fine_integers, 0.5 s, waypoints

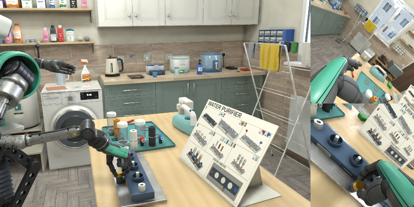R 140 -628 56, 1 -1 -100, 86 -51 1, 15, tips 11 31 124, 25 63 125, 6 59 124, -10 42 56, -22 42 51. L 493 95 366, 1 -96 -27, -100 -4 8, 96, tips 15 12 123, 21 -106 124, 4 -106 125, -13 -107 122, -28 -104 102. Base. Camera -579 -1316 570, 79 56 -24, 58 -82 -2
14020,-62827,5583,27237,15414,97,1469,1106,3136,12365,2459,6282,12505,633,5930,12412,-1028,4203,5642,-2182,4178,5121,49290,9507,36646,14646,-13335,10232,9600,1506,1196,12310,2111,-10563,12424,398,-10617,12531,-1255,-10692,12153,-2811,-10437,10222,0,0,0

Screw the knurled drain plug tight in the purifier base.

14393,-62606,5551,30312,8008,162,7,2351,6416,10881,2056,4582,11906,583,4785,11888,-1050,4225,5628,-2143,4181,5114,49456,9516,36575,14650,-13324,10220,9600,1504,1195,12310,2112,-10562,12425,398,-10616,12531,-1257,-10692,12153,-2812,-10437,10222,6,-15,0
